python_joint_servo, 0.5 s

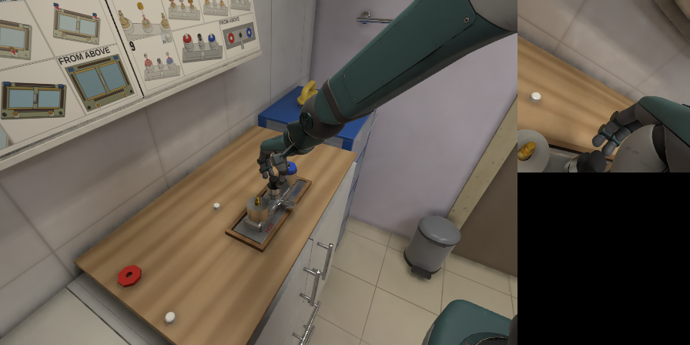R joints 27 12 125 5 0, 507 -214 154, 2 -1 -100, 89 -46 3, 31, tips 15 24 125, 24 70 126, 6 69 125. Torso joints 582. Base. Camera 268 228 553, 43 -67 -61, -85 -52 -2
arm.servo_j([0.477, 0.201, 2.180, 0.088, 0.000])
arm.gripper.move(0.031)
arm.move_thumb(0.015, 0.024, 0.125)
arm.move_index(0.024, 0.070, 0.126)
arm.move_middle(0.006, 0.069, 0.125)
torso.move(0.582)
base.move(0.000, 0.000, 0.000)

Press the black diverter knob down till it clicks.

arm.servo_j([0.477, 0.208, 2.109, 0.153, 0.000])
arm.move_thumb(0.015, 0.023, 0.125)
arm.move_index(0.023, 0.069, 0.126)
